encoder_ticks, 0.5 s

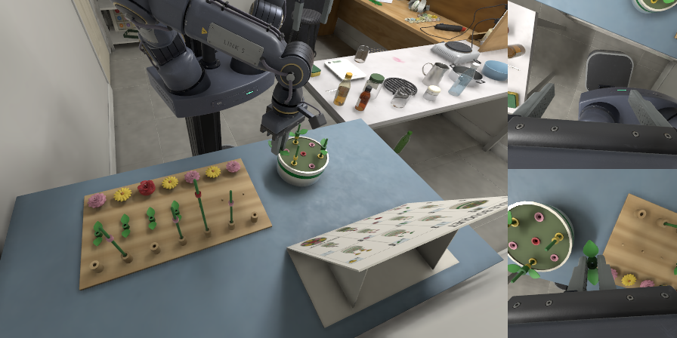R joints 6 48 34 78 -46 74 30, 546 -114 179, 0 0 -100, 16 -99 0, 14. L joints -32 -8 -6 111 -19 87 28, 297 193 350, 0 0 -100, 0 -100 0, 110. Torso joints 576. Camera 863 -456 632, -49 41 -76, 59 81 6
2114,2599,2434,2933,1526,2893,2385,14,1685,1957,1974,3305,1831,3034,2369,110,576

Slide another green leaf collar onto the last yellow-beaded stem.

2040,2639,2443,2846,1526,2949,2360,0,1685,1957,1974,3304,1832,3035,2369,110,575
